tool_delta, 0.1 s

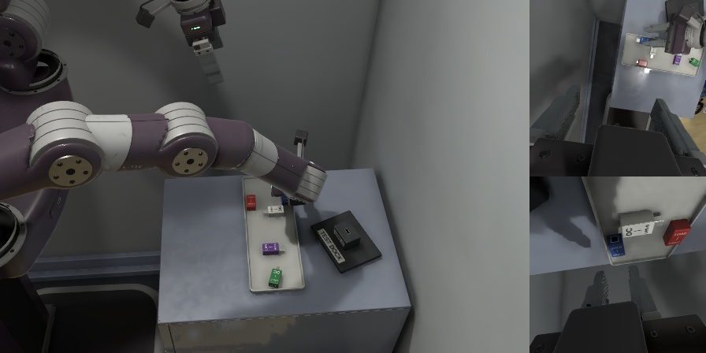R 62 942 803, -9 76 64, -99 0 -14, 30. L -87 671 878, 25 97 2, 7 0 -100, 94. Base. Camera 1006, 1 75 66, 100 -1 0

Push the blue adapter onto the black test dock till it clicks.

R502501501 L500500500 B500500500
